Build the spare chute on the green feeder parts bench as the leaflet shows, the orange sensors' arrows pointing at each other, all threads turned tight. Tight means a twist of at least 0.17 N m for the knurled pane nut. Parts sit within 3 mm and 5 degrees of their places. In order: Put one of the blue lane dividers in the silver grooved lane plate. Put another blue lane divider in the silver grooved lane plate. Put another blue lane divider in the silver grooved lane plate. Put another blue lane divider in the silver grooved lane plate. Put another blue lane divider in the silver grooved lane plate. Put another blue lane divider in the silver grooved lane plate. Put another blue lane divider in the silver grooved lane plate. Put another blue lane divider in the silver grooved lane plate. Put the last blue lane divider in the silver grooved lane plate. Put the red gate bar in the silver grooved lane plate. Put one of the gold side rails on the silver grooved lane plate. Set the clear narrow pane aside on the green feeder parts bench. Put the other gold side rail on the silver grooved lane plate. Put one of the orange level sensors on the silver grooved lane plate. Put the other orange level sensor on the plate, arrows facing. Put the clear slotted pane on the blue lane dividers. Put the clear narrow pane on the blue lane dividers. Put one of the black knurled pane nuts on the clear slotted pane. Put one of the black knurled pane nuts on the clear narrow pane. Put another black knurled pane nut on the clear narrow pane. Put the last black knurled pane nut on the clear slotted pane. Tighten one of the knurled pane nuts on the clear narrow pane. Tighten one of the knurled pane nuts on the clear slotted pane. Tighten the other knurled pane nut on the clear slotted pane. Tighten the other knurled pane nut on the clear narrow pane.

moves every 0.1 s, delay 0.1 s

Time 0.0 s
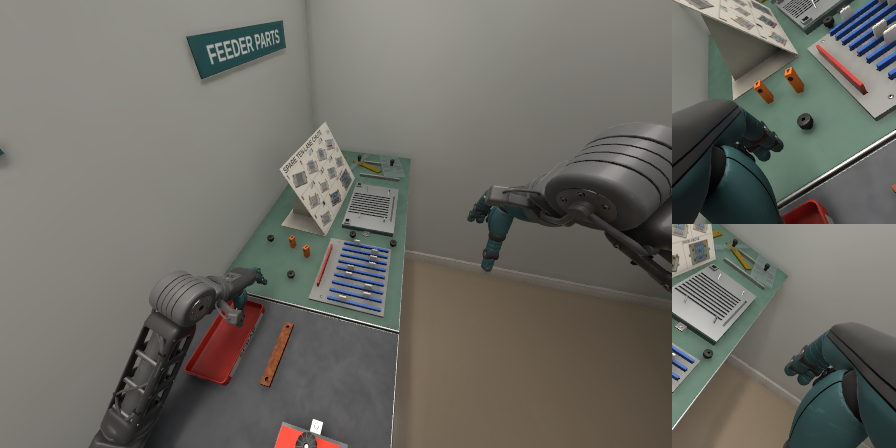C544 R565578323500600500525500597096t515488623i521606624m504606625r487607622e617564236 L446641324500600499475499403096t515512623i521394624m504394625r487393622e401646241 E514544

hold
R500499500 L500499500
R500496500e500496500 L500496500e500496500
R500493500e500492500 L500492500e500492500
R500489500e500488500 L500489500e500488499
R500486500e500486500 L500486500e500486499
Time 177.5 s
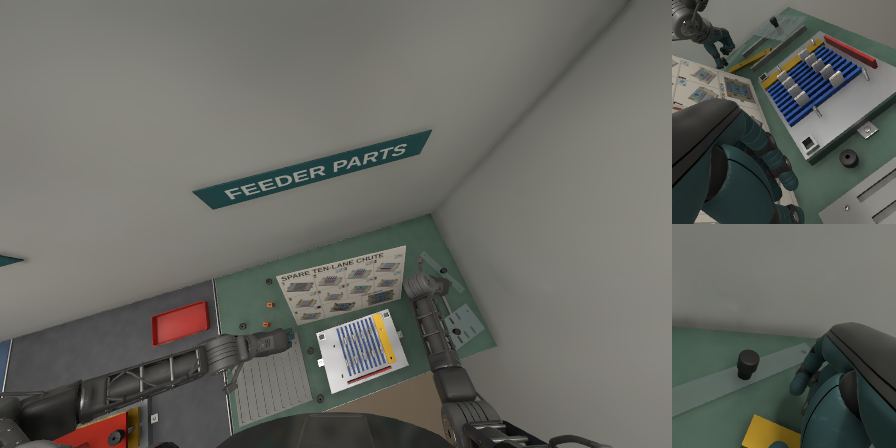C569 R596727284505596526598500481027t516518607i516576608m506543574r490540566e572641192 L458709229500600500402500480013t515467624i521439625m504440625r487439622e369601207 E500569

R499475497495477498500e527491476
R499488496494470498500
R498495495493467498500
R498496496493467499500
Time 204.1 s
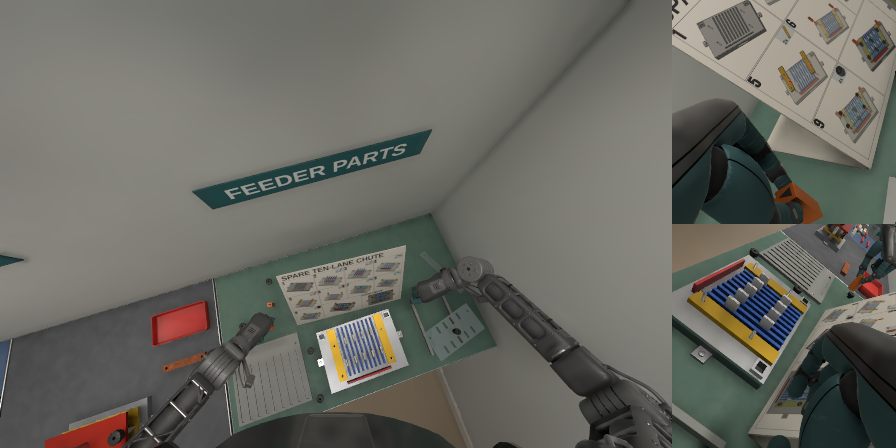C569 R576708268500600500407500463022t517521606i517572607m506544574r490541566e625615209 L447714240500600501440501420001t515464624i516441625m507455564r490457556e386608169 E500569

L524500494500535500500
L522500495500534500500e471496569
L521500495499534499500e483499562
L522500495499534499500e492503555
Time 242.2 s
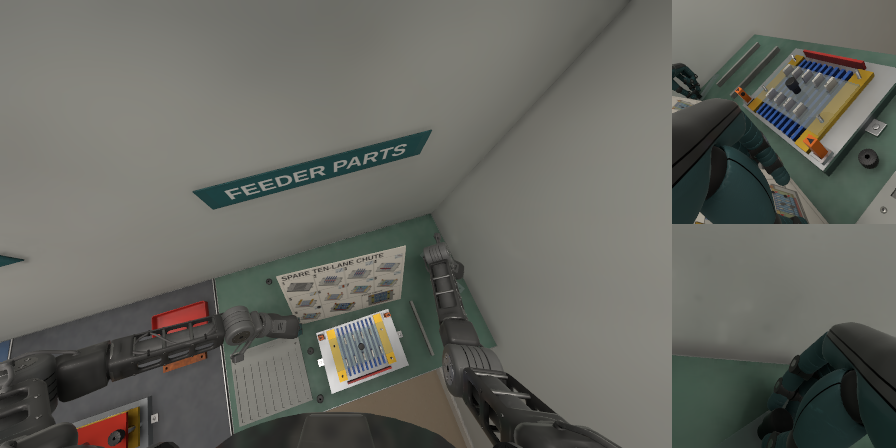C569 R612734294500600501595500469017t515529625i524561626m507561626r490540566e574640223 L465708239500600500400500506018t515476624i515430626m507456574r490460566e373606221 E500569

R500495500t501514496m499497498
R500486501t501514496i499493498m500495498r500500497e503501492
R500475501r500500497e504501486
R500464500t502512497e503502482
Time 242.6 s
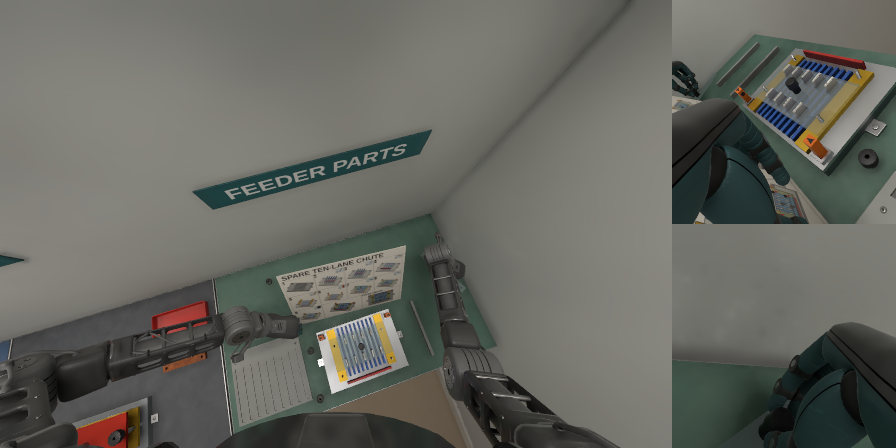C569 R612729294500600501595500469014t515532624i524561626m506561625r490540562e575641220 L465708239500600500400500506018t515476624i515430626m507456574r490460566e373605221 E500569

R500461500t502514496i499491497m500493497r500500497
R500465500t502516495i498490497
R500475501t502517494m500492496r500501497
R499488500m499492497
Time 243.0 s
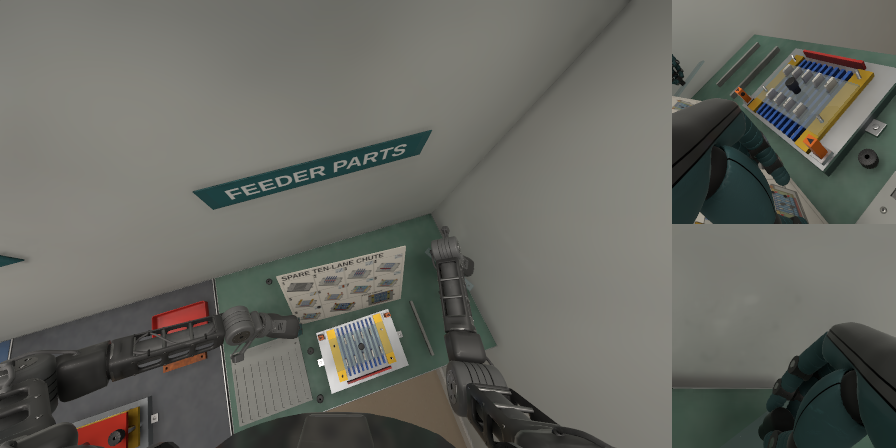C569 R612715294500600501595500469014t515532624i524560626m506561625r490540559e576641214 L465708239500600500400500506018t515476624i515430626m507456574r490460566e373606221 E500569

Ri498490496r500501498
Rr500501498
hold
R497499495500497500500
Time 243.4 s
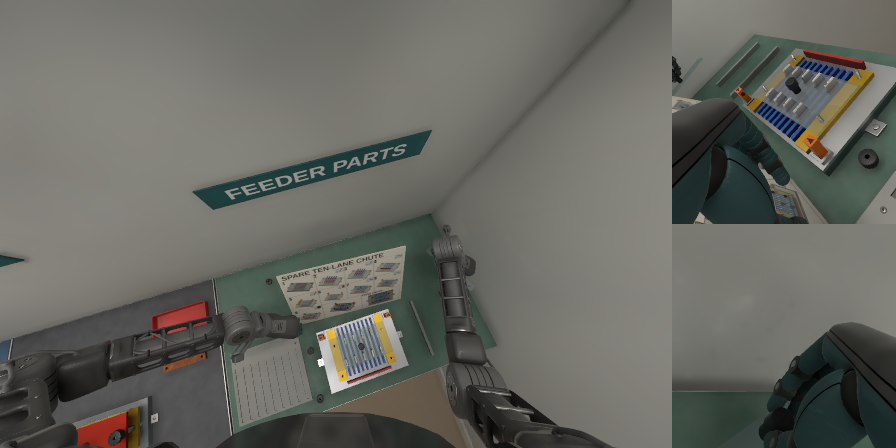C569 R611714294500600501595500470014t515532624i524560625m505560625r490542556e575642213 L465708239500600500400500506018t515476624i515430626m507456574r490460566e373606221 E500569

R492498485500493500500r500501500
R486498473500487500500
R482496466500483500500e506497449
R479495462500481500500e509492445
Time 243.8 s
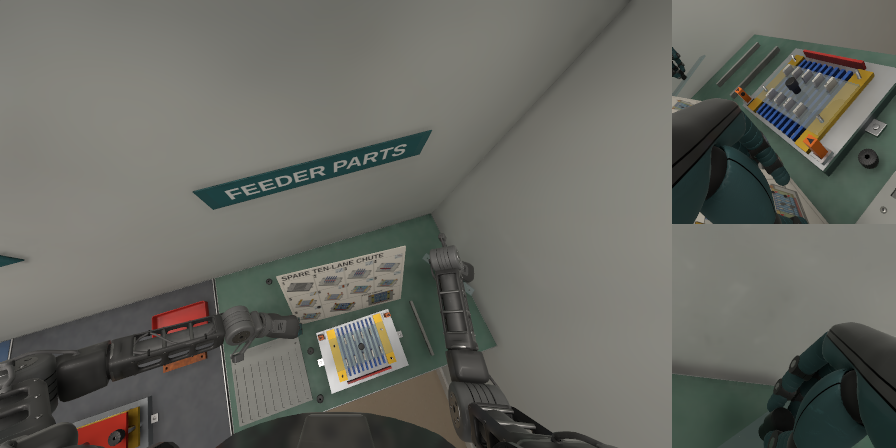C569 R606713285500600501599500485014t515532624i524560625m505560625r490543556e576641199 L465708239500600500400500506018t515476624i515430626m507456574r490460566e373606221 E500569

R478495460500481500500
R475496459500481500500
R472497458499481500500
R468497457499481500500
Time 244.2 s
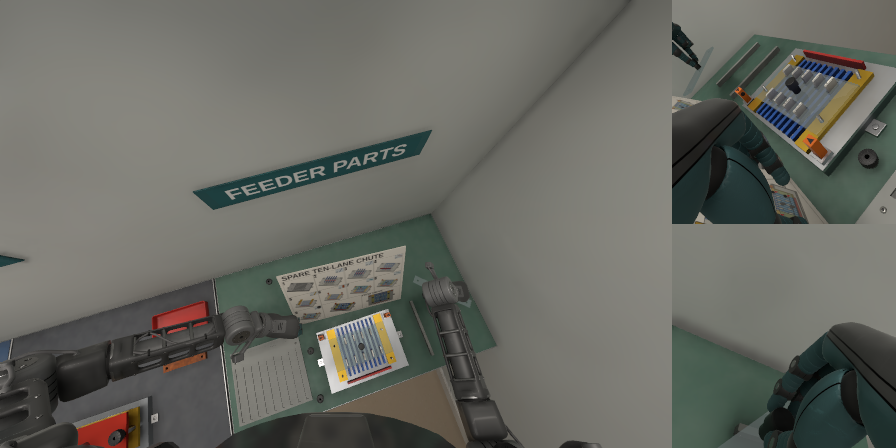C569 R596711267500600500599500513014t515532624i524560625m505560625r490543556e579635176 L465708239500600500400500506018t515476624i515430626m507456574r490460566e373606221 E500569

R466498457500481500500
R464499457500482500500
R462500458500484500500
R461500460500485500500
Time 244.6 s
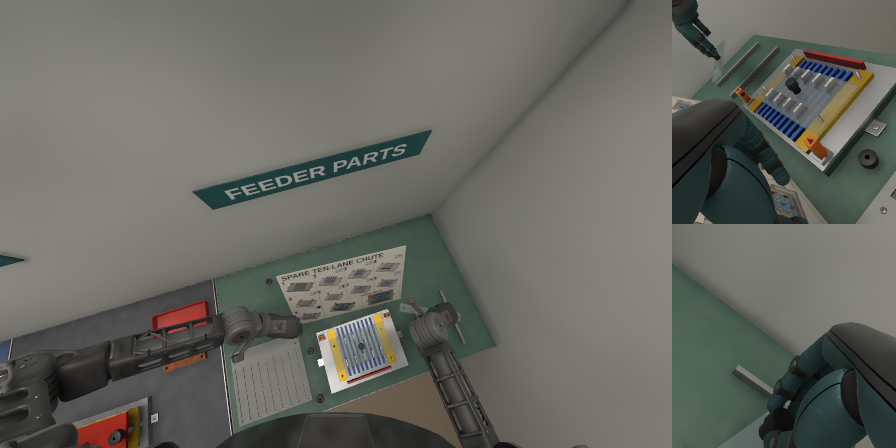C569 R581710250501600500593499538014t515532624i524560625m505560625r490543556e582625159 L465708239500600500400500506018t515476624i515430626m507456574r490460566e373606221 E500569

R460501461500486500500
R459502462500488500500
R457503463500489501500
R456503465499489501500
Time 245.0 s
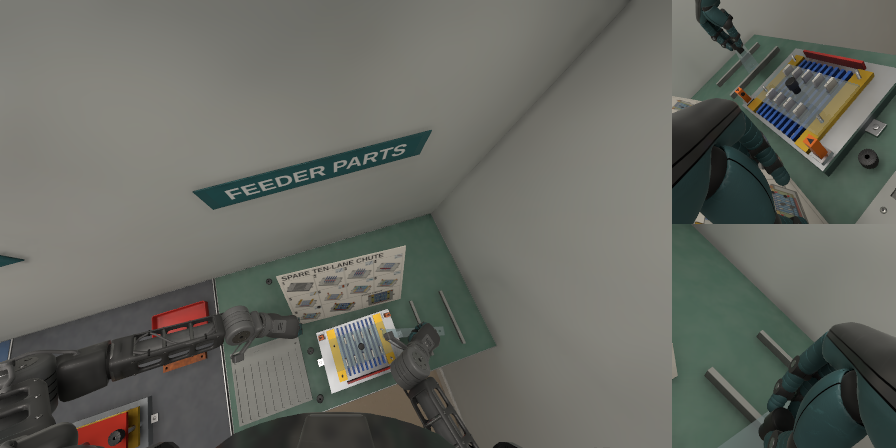C569 R564711234501600501584499554014t515532624i524560625m505560625r490543556e581617150 L465708239500600500400500506018t515476624i515430626m507456574r490460566e373606221 E500569

R456504466499490500500
R455504467500492500500e492496494
R453505468500493500500t501511497i499492498m501495498e499502501
R454505470500493500500e496505504
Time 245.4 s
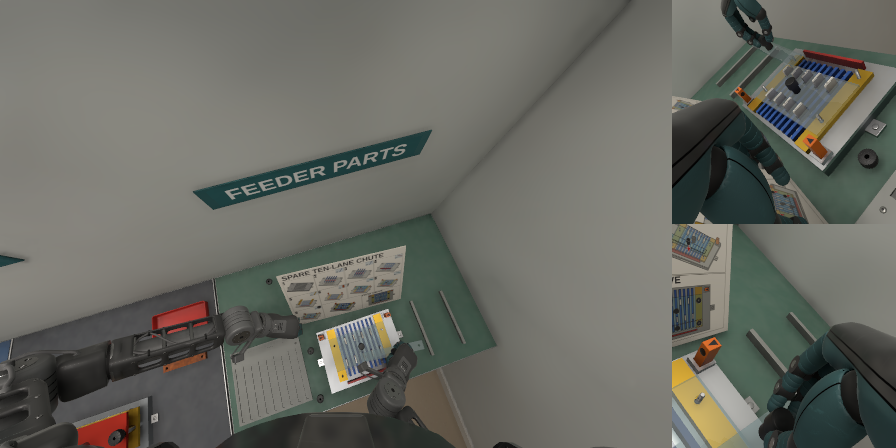C569 R545713220501600500576499564014t515532624i524560626m506560625r490543556e579615147 L465708239500600500400500506018t515476624i515430626m507456574r490460566e373606221 E500569

R455506471500493500500e494508506
R462512474500495501500e494511509
R477520484500497501500e496514513
R490519492t502514496e499512512
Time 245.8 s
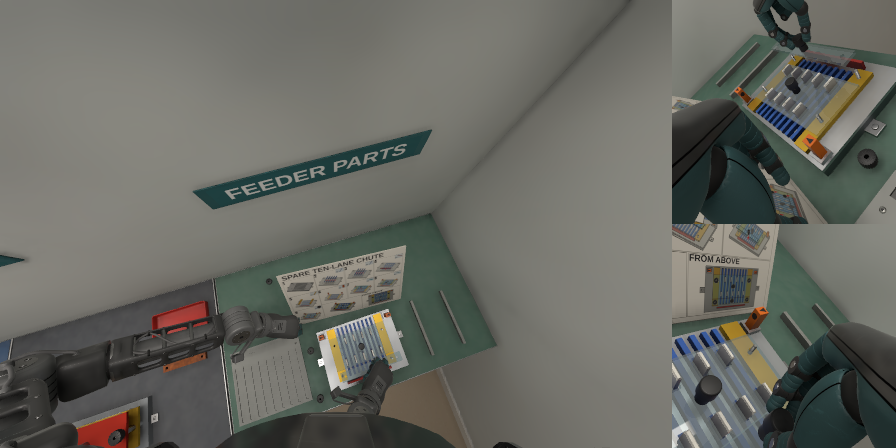C569 R526721210501600501571499571014t515531624i524560626m507560625r490543556e573623151 L461712239500600500400500506018t515476624i515430626m507456574r490460566e369609220 E500569

R497511497
Rt502513496
hold
hold
R502501500502501501500
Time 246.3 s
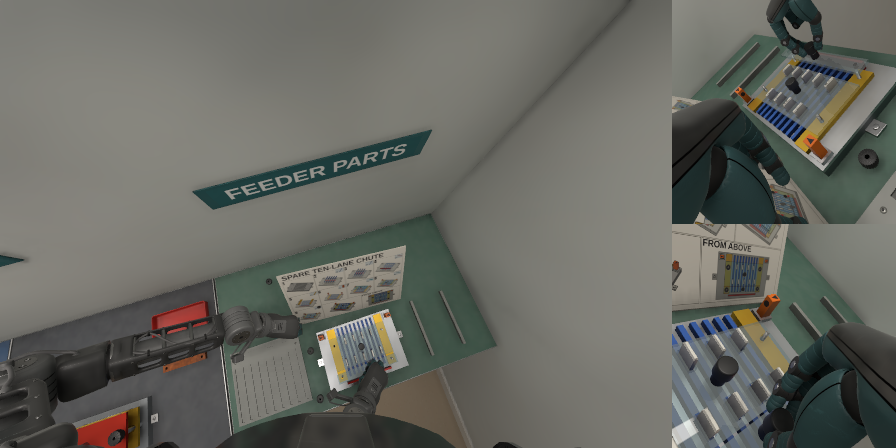C569 R529720209500600501571499570014t515531624i524560626m507560625r490543556e576621153 L465708239500600500400500506018t515476624i515430626m507456574r490460566e373606221 E500569

R502503499503502501500
R502503499
hold
hold
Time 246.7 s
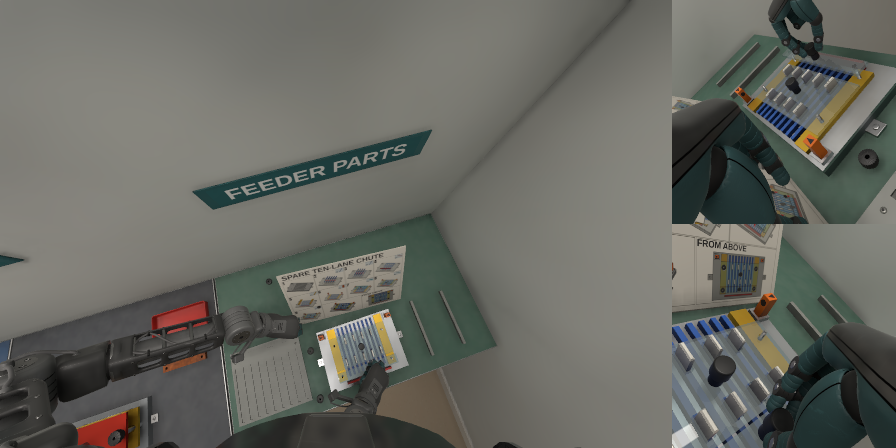C569 R529721209500600503572498569014t515531624i524560626m507560625r490543556e576621153 L465708239500600500400500506018t515476624i515430626m507456574r490460566e373606221 E500569

hold
R500500500501500500500
hold
R499501499
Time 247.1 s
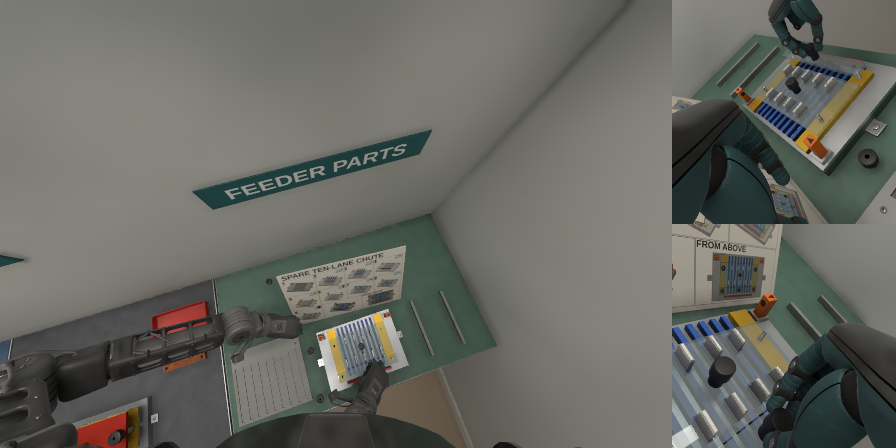C569 R529721209500600504572497569014t515531624i524560626m507560625r490543556e576621153 L465708239500600500400500506018t515476624i515430626m507456574r490460566e373606221 E500569

hold
R499501500
R500502500
R500503500
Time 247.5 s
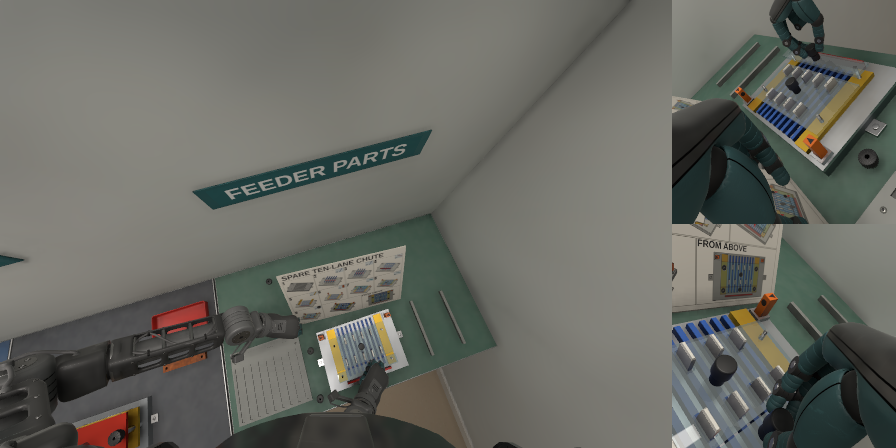C569 R529722209500600504572497569014t515531624i524560626m507560625r490543556e576621153 L465708239500600500400500506018t515476624i515430626m507456574r490460566e373606221 E500569

R500504500
R500505500
R501505500
R501505500
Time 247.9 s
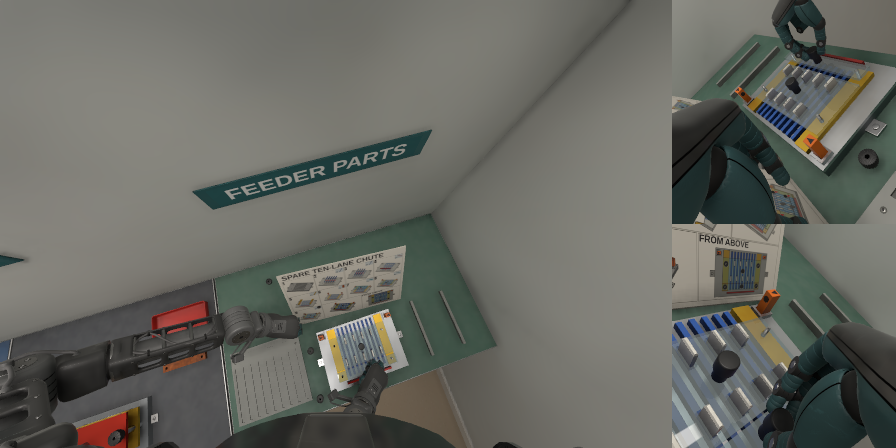C569 R529724209500600504572497569014t515531624i524560626m507560625r490543556e575622154 L465708239500600500400500506018t515476624i515430626m507456574r490460566e373606221 E500569

R501505500
R500505500t503512497i498492497
R500504500e502505506
R500503500e504505507
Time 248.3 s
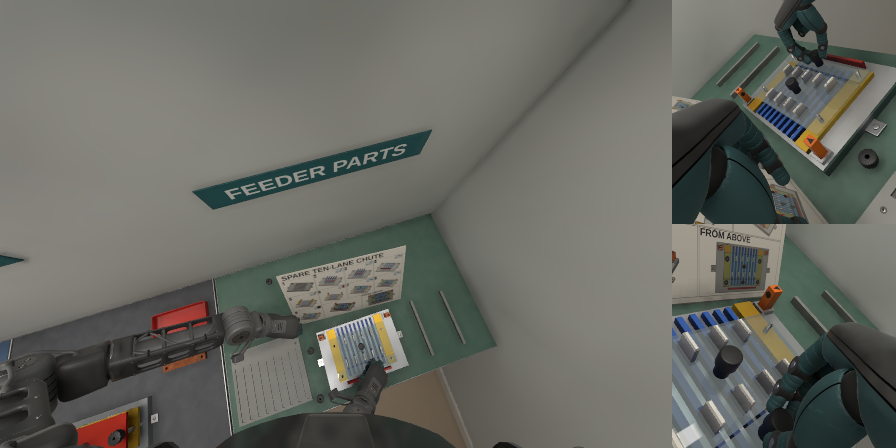C569 R529726209500600504572497569015t515531624i524560626m507560625r490543556e575623155 L465708239500600500400500506018t515476624i515430626m507456574r490460566e373606221 E500569

hold
hold
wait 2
Rt501507498i499496499m500498499
Rt500501500i500500501m500499500
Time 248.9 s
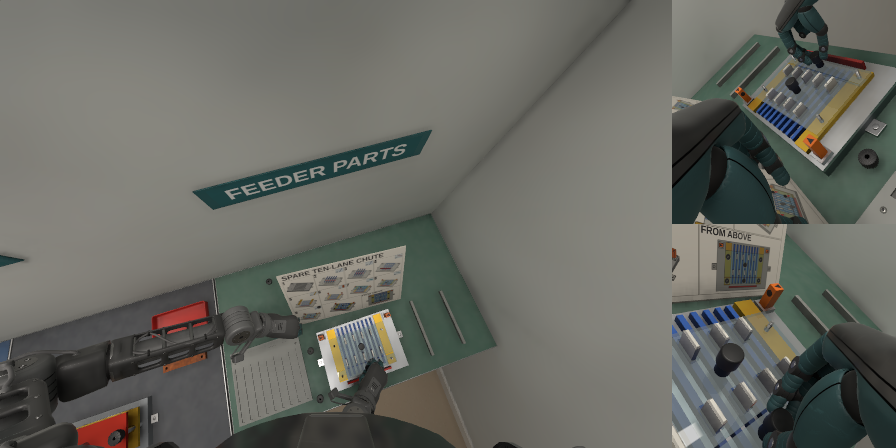C569 R529726209500600504572497569015t515531624i524560626m507560625r490543556e576624156 L465708239500600500400500506018t515476624i515430626m507456574r490460566e373606221 E500569

Rt500498500i500502500m500502500
Rt500496500i500504499m500504500
Rt500494500i500508499m500507500r500499502
Rm500506500r500499505
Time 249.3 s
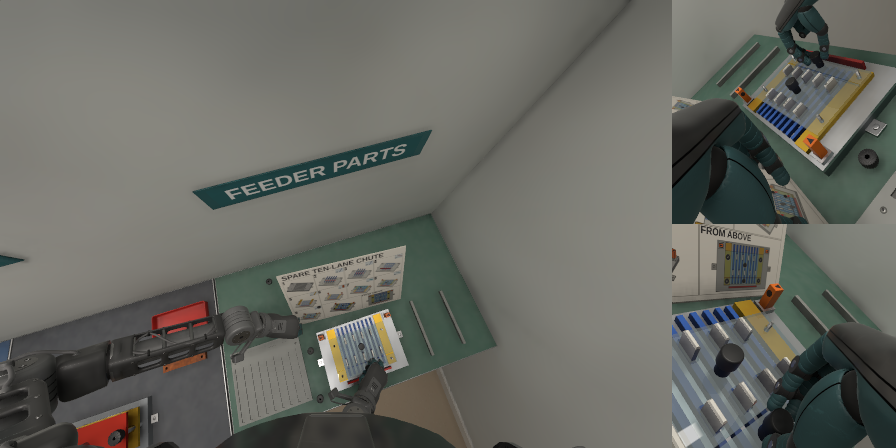C569 R529726209500600504572497569021t515528624i524563625m507564625r490543556e576624156 L465708239500600500400500506018t515476624i515430626m507456574r490460566e373606221 E500569

Rt500499500i500504500r500499505
Rr500499506
Ri500499500r500499505
Rr500499504
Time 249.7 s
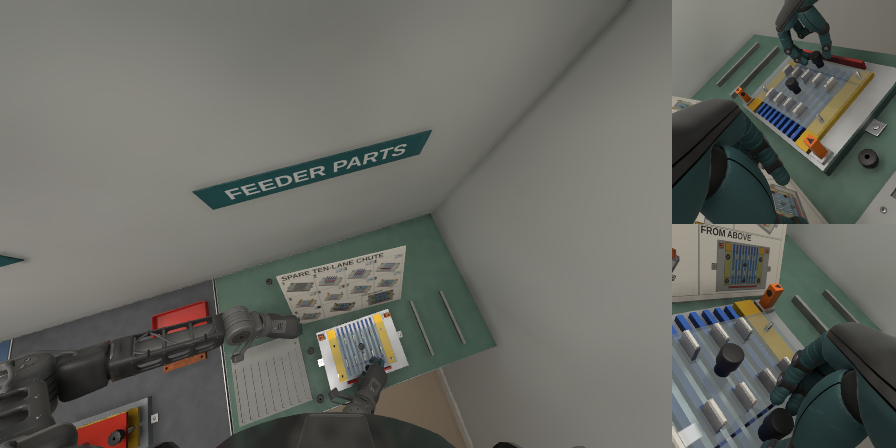C569 R529726209500600504572497569029t515525624i524569625m507569625r490541563e576624156 L465708239500600500400500506018t515476624i515430626m507456574r490460566e373606221 E500569

hold
hold
Lt500501500i500499500m500500501
Lt500508502i501490502m499499511
Lt500521502i501478501m498488533
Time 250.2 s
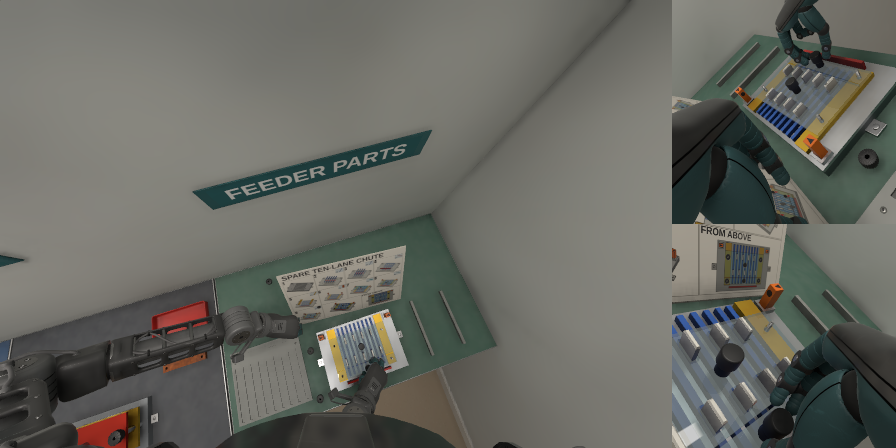C569 R529726209500600504572497569028t515525624i524568625m507569625r490540566e576624156 L465708239500600500400500506022t515478625i515427627m506457577r490460566e373606221 E500569

Lt500530499i505471498m497460546
Lt500527497i504477497m500441536
Li507486498m502457516
Lm502476502
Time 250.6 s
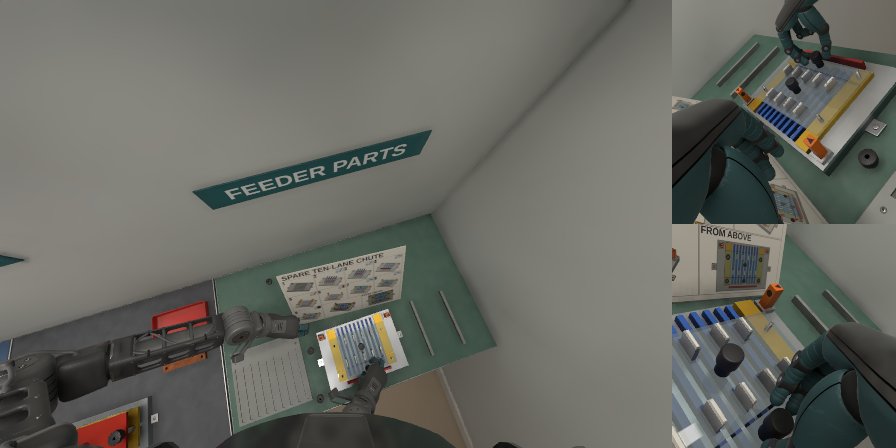C569 R529726209500600504572497569028t515525624i524568625m507569625r490540566e576624156 L465708239500600500400500506096t515510623i521395625m505403626r490460566e373606221 E500569

Lm501491500
hold
hold
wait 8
R501487501 L503502498500503500500t500492502i500504501m500504500
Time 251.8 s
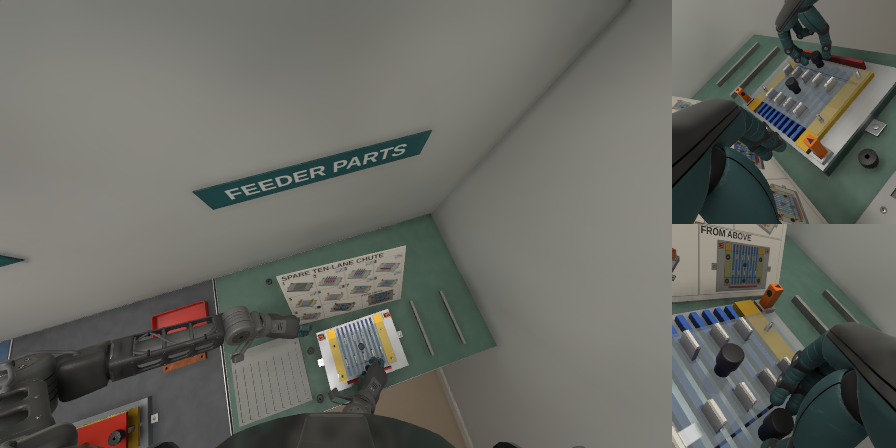C569 R529726209500600504572497569028t515525624i524568625m507569625r490540566e576624156 L465708239500600500400500506096t515512623i524396625m506394626r490460566e373606221 E500569

R506475503 L506504495500506500500t500482502i500512501m500511500
R524476510500499500500 L510506491500510500500t500484501i500510500m500511499
R542485518500498500500 L511508488500513500500t500489500i500506499m500511500
R551490522500498500500 L513509489500515500500t500490500i500507499m500512500
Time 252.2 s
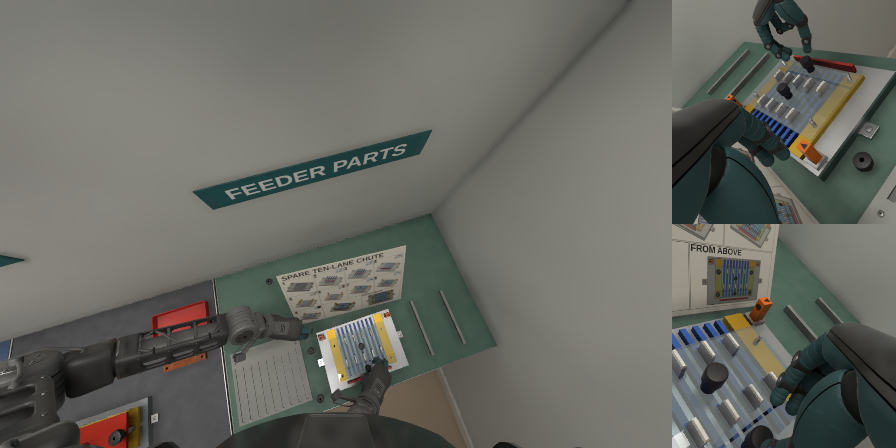C569 R536718212499600504572498570028t515525624i524568625m507569625r490540566e585619154 L468710237500600500401500517074t515496625i524408626m506405625r490460566e376609224 E500569

R551491522500498500500e542488508 L514509488500516500500t500487500i500510500m500512500
R551491522500497499500 L513509487499516501500t500488500i500510500m500512500
R552491523500496499500 L514509487499516500500t500491500i500511500m500512500
R551491524500493500500 L514509487500515500500t500498500i500510500m500505500
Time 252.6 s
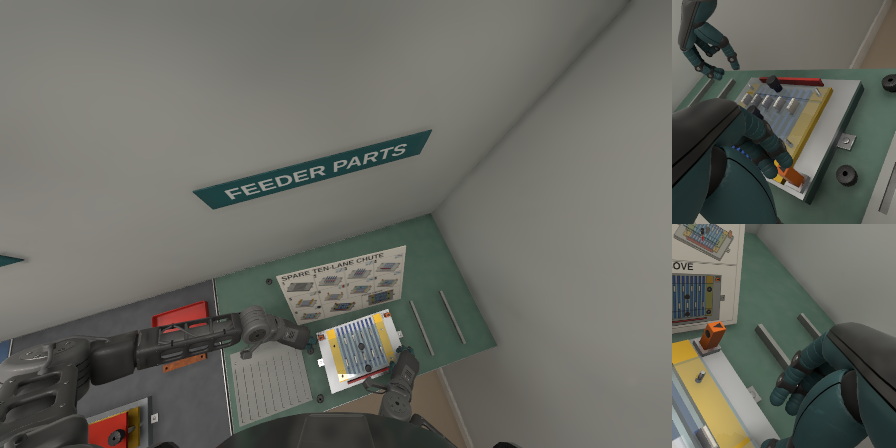C569 R557715221500600504569497572028t515525624i524568625m507569625r490540566e603613157 L473714231500600500408500539047t515482625i524419626m506421626r490460566e382614229 E500569

R550491526500488500500 L514510487500516500500t500498500i500505500m500505500
R548491528499481500500 L514510487500516501500t500498499m500503499
R546491530499475500500 L514510488500515500500t501493499i500503499m500505499r500500499
R543491529499470500500 L511513489500512500500t500498500m500501500r500500501
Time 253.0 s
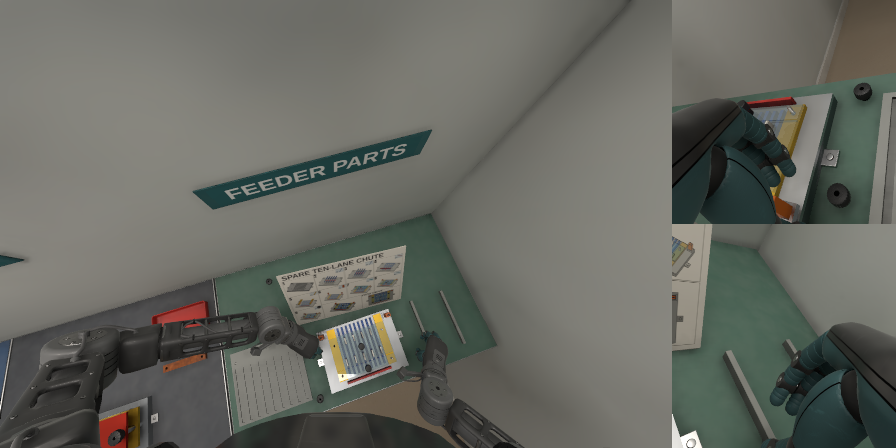C569 R578711232499600503552498585028t515525624i524568625m507569625r490540566e624602169 L479718226500600501419500559037t515478624i524426626m506427625r490460566e389619233 E500569

R537492527499468500500 L508517492499510500500t500501501i500501500r500500501
R524495523500467500500 L505518495500506500500t500503500
R512497519500466500500 L502518498500503500500
R505498515500466499500 L499515498t500501500
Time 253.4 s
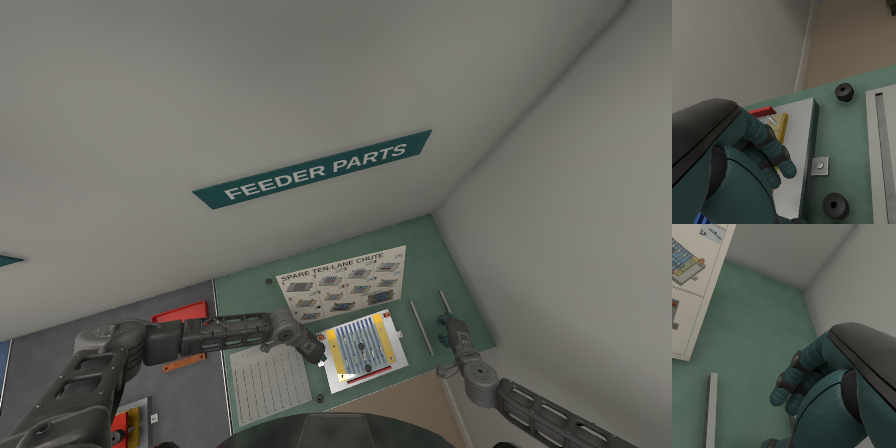C569 R591708242498600502508498600028t515525624i524568625m507569625r490540566e638588186 L482724223500600500427500568035t515478624i524428625m506428625r490460566e395624234 E500569

R504498515500466499500 L500512500
R503498515499466500500
R502498514499466500500 L500502500
R499499513500466500500
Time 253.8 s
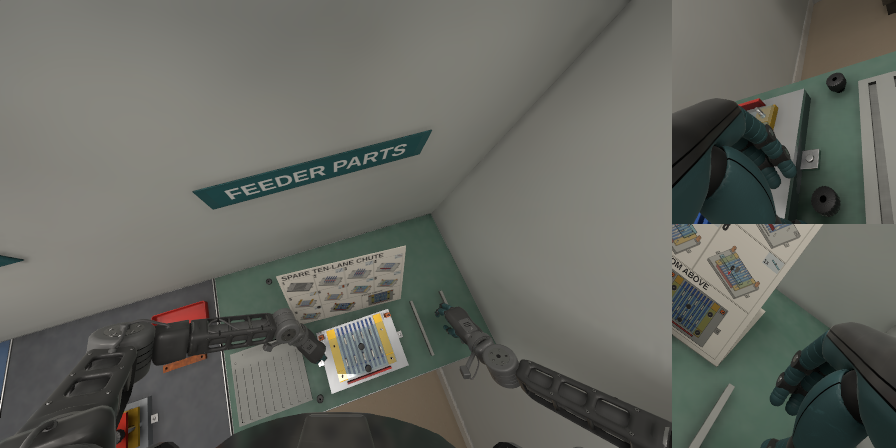C569 R592707248499600501460499592028t515525624i524568625m507569625r490540566e642583196 L482729223500600500427500569036t515479625i524428626m506428625r490460566e397625234 E500569

R494500511500466500500
R490501509499466500500e494516495
R487501508499466500500e494517501
R485501507500466500500e494519507
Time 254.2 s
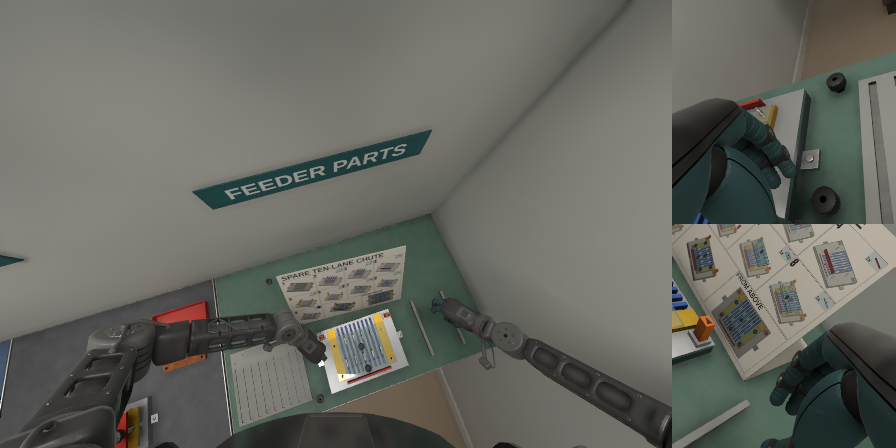C569 R589707253500600500417500556028t515525624i524568625m507569625r490540566e640589195 L482729223500600500427500569036t515479625i524428626m506428625r490460566e397625234 E500569

R485501507500466500500e493520510
R485501507499466500500e492522512
R486500507499466500500e491523515
R485501507499466500500
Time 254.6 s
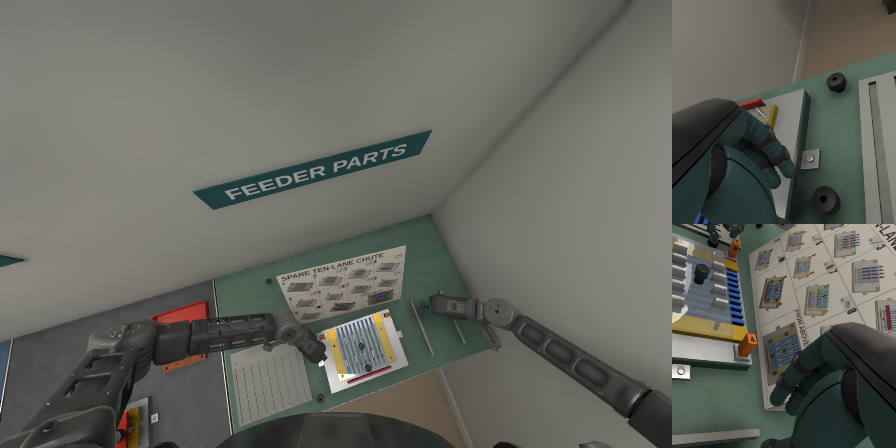C569 R584708256500600500401500516028t515525624i524568625m507569625r490540566e637598200 L482729223500600500427500569036t515479625i524428626m506428625r490460566e397625234 E500569

R486501507500467500500 L500500500
R487501507500471500500
R489500505499476500500
R494500503499486500500
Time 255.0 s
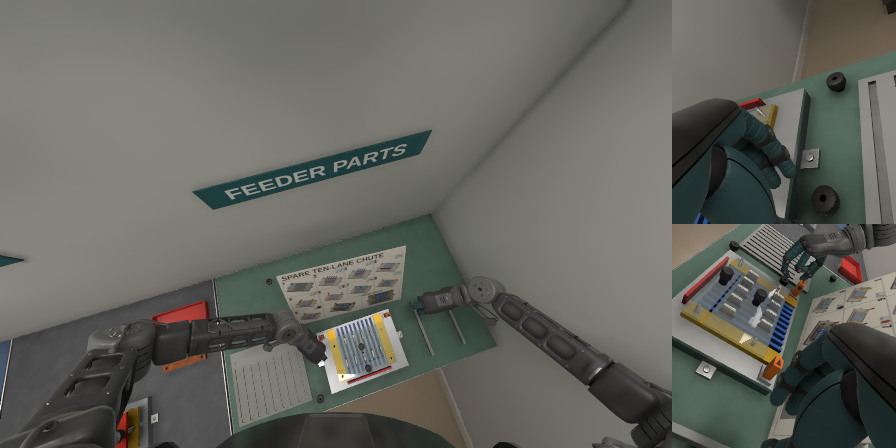C569 R578708259500600501404500472028t515525624i524568625m507569625r490540566e632606207 L482729223500600500427500569036t515479625i524428626m506428625r490460566e397625234 E500569

R498500501
R500500499500499500500
hold
hold
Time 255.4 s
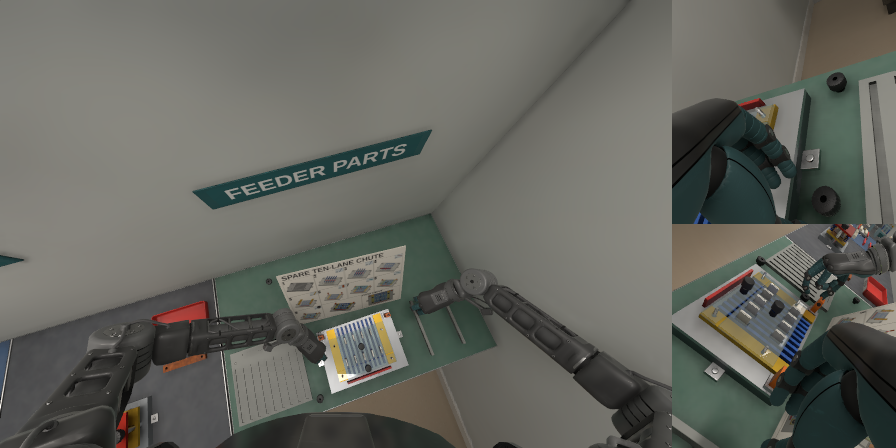C569 R577708260500600500407500463028t515525624i524568625m507569625r490540566e631607208 L482729223500600500427500569036t515479625i524428626m506428625r490460566e397625234 E500569

L496505495
L492511490
L491515489
L495515493
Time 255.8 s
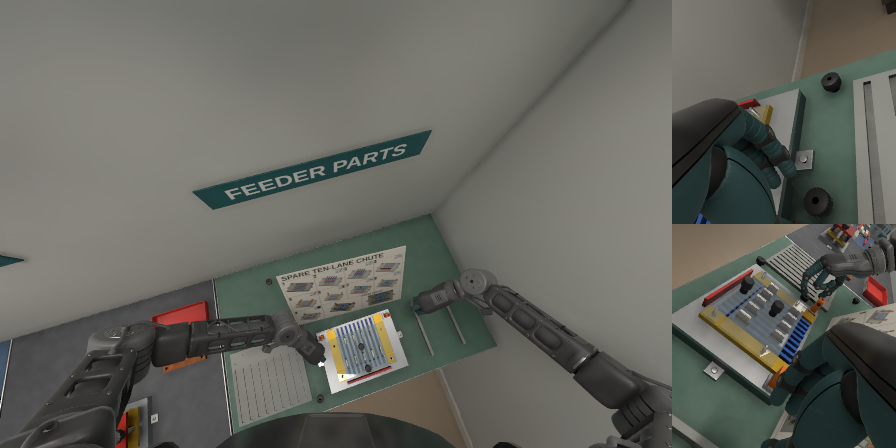C569 R577708260500600500407500463028t515525624i524568625m507569625r490540566e631607208 L480732220500600500427500569036t515479625i524428626m506428625r490460566e397626232 E500569

L498515497
L499513499
L500508501
L500503500
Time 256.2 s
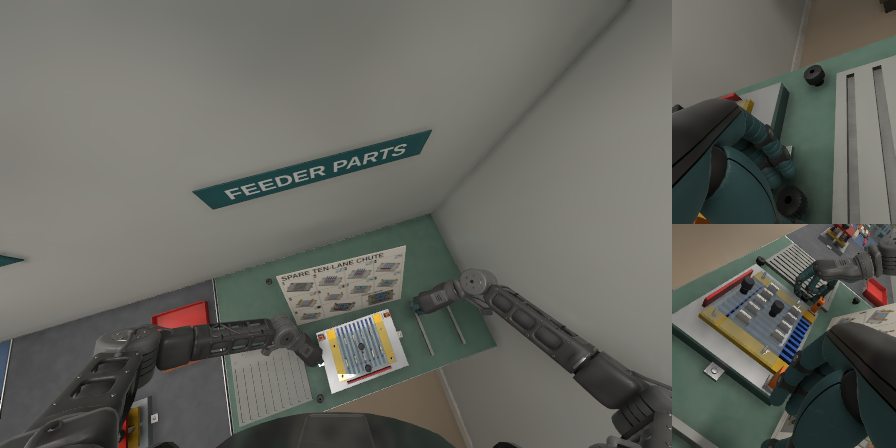C569 R577708260500600500407500463028t515525624i524568625m507569625r490540566e631607208 L479737219500600500427500569036t515479625i524428626m506428625r490460566e399627231 E500569

L500501500500500501500
hold
hold
Lt500493500i500506500m500506500
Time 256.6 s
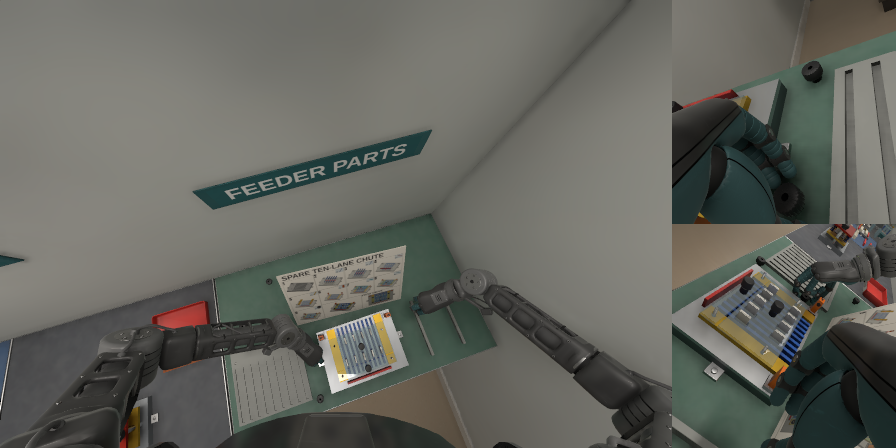C569 R577708260500600500407500463028t515525624i524568625m507569625r490540566e631607208 L479738219499600500427500569036t515479625i524428626m506428625r490460566e400628231 E500569

Lt500487500i500512500m500512500
Lt500488500i500512500m500512500
Lt500495499i500503499m500502499r500500499
Lt501491497i499503498m500502498r500500497
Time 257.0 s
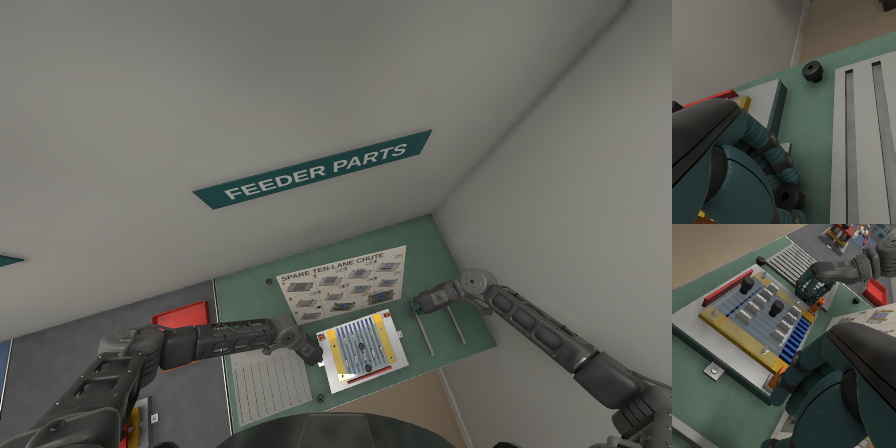C569 R577708260500600500407500463028t515525624i524568625m507569625r490540566e631607208 L479738219499600500427500569018t515470625i524438626m506438626r490460566e400628231 E500569

Lt501486495i499505498m500504497
L500498500i499506498m500506498r500500497
L500489500i499508498m500507498r500500497
L500479500r500500497
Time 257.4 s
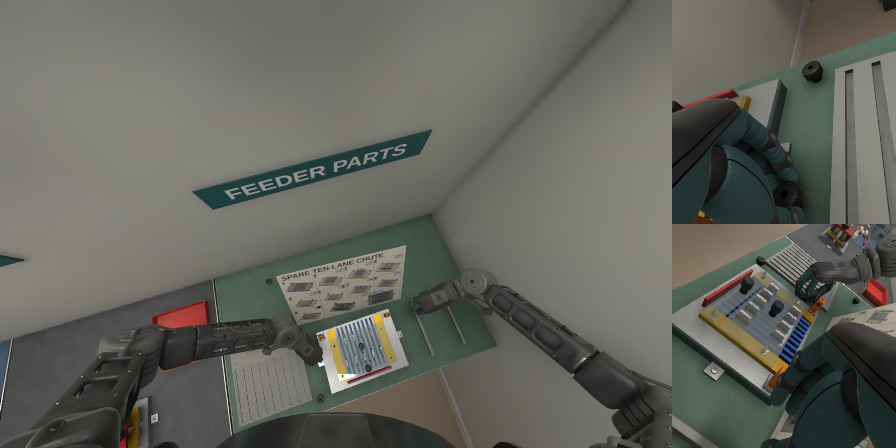C569 R577708260500600500407500463028t515525624i524568625m507569625r490540566e631607208 L479737219499600500427500569016t515468624i524437625m506437625r490460563e399627231 E500569

L500468500r500500497
L500460500r500499497
L500460500
L500467499
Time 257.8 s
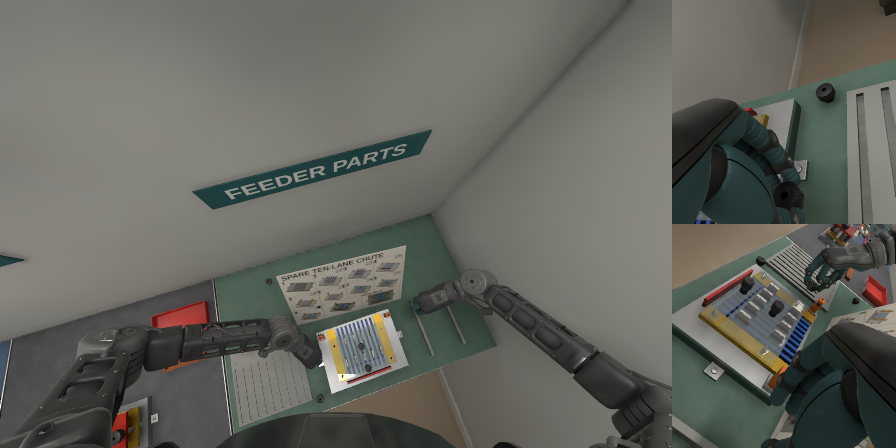C569 R577708260500600500407500463028t515525624i524568625m507569625r490540566e631607208 L479723219499600500427499569016t515468624i524437625m506437625r490459559e391621232 E500569

L501481499t502487496r500499498
L501493500
hold
Lr500499499
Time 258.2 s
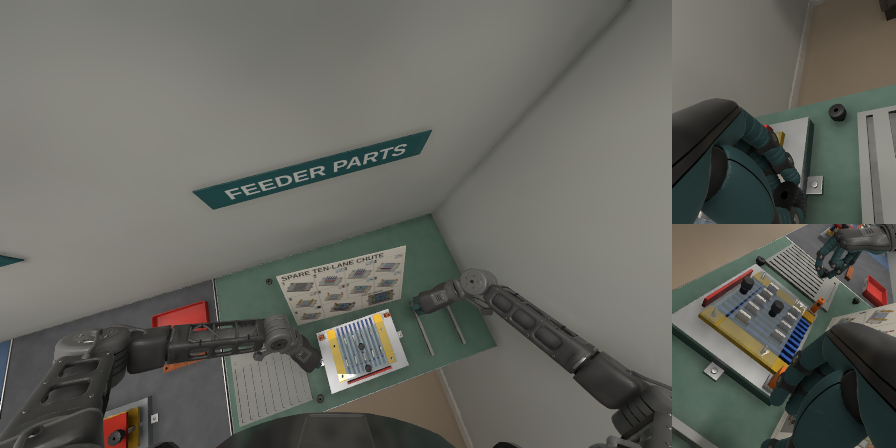C569 R577708260500600500407500463028t515525624i524568625m507569625r490540566e631607208 L479716219499600500427499569016t515468624i524437625m506437625r490458556e389620232 E500569

L502500500
L511500503500495499500
L522500506500490499500
L532500508500486500500
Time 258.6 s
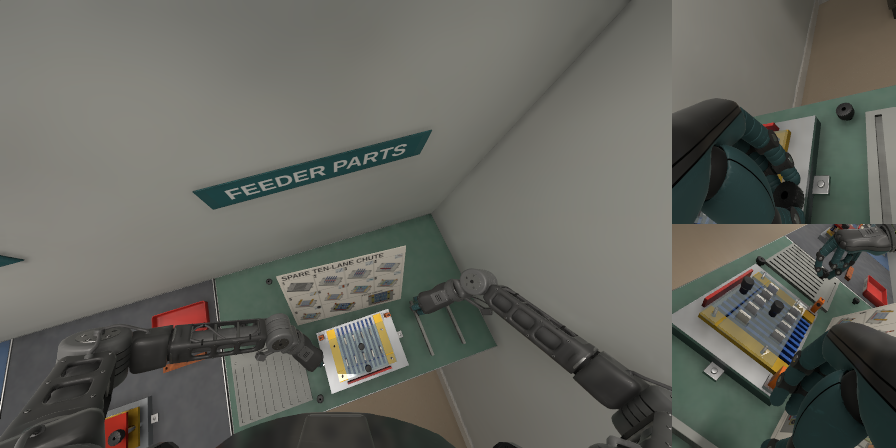C569 R577708260500600500407500463028t515525624i524568625m507569625r490540566e631607208 L484716220500600500423500563016t515468624i524437625m506437625r490457556e391621231 E500569

L539500510500483500500
L541500511500481500500
L541500511500481500500
L541500511500481500500
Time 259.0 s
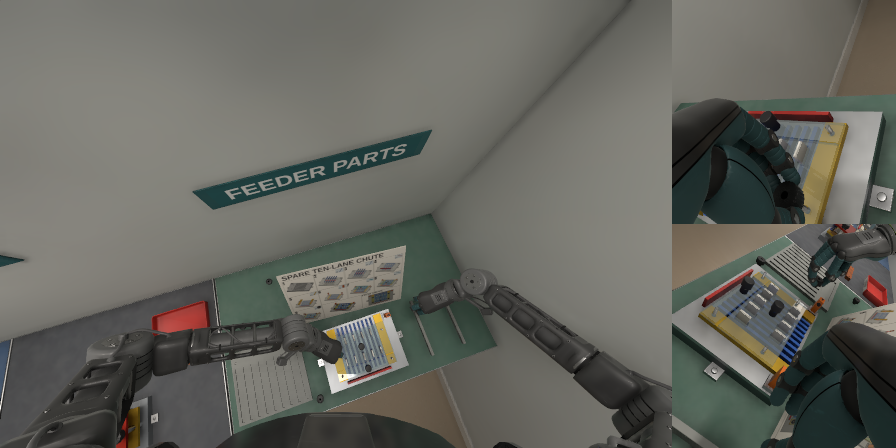C569 R577708260500600500407500463028t515525624i524568625m507569625r490540566e631607208 L500716225499600500409500542016t515468624i524437625m506437625r490457556e399629228 E500569

L541500511500481499500
L541500511501481499500
L541500511501481500500
L541500510500482500500
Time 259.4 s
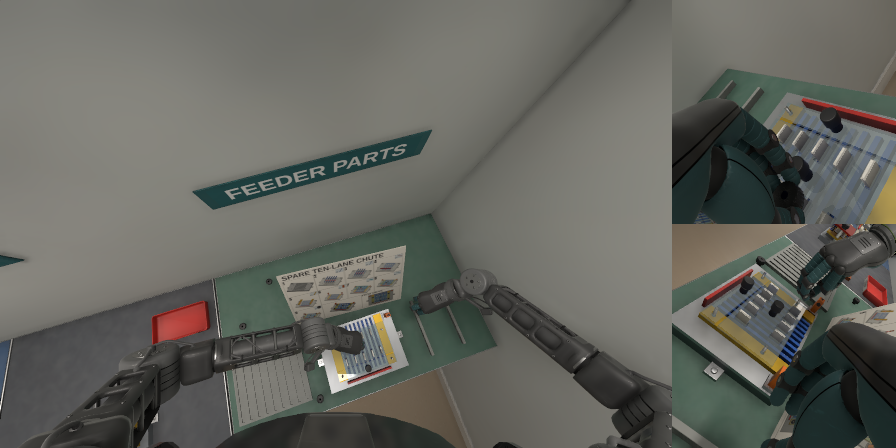C569 R577708260500600500407500463028t515525624i524568625m507569625r490540566e631607208 L517716229500600500401500515016t515468624i524437625m506437625r490457556e411636220 E500569

L541500511500482500500
L540500511501481500500
L541500510501481500500
L539504510501482500500
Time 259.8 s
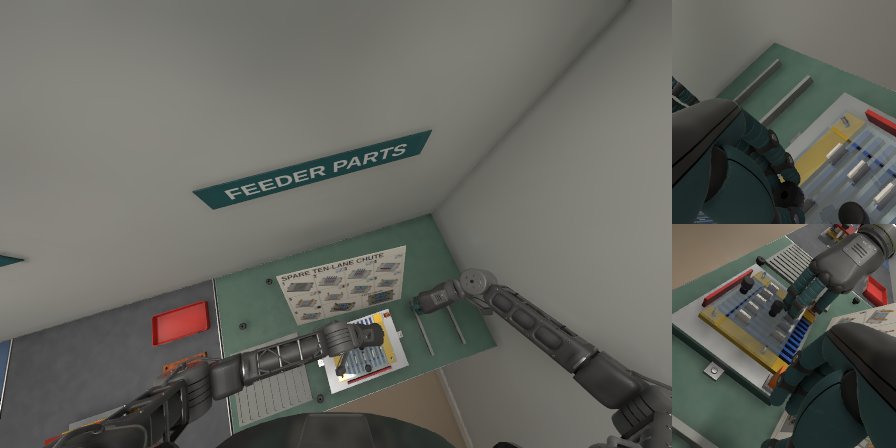C569 R577708260500600500407500463028t515525624i524568625m507569625r490540566e631607208 L534717234500600499401499488016t515468624i524437625m506437625r490457556e427641211 E500569

R500500500 L536509510501484499500
L524517506500489499500
L511522503500495500500
L502516501
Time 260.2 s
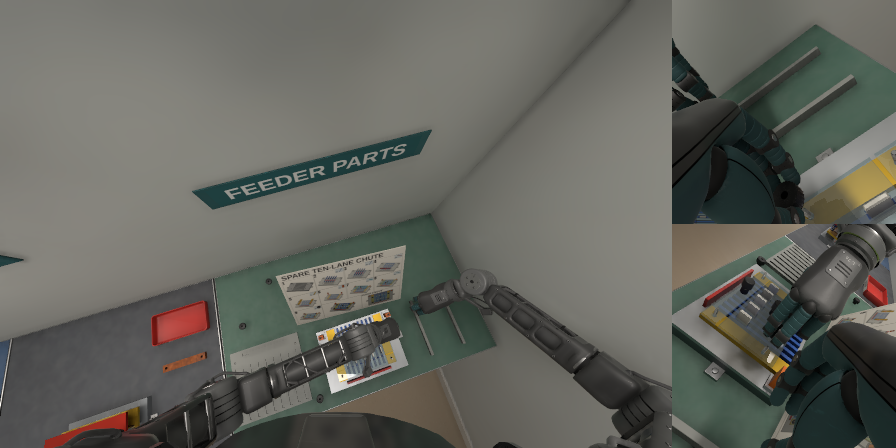C569 R577708260500600500407500463028t515525624i524568625m507569625r490540566e631607208 L545723236500600499404500472016t515468624i524437625m506437625r490457556e441643206 E500569

L500506500
hold
hold
L500500502501500499500
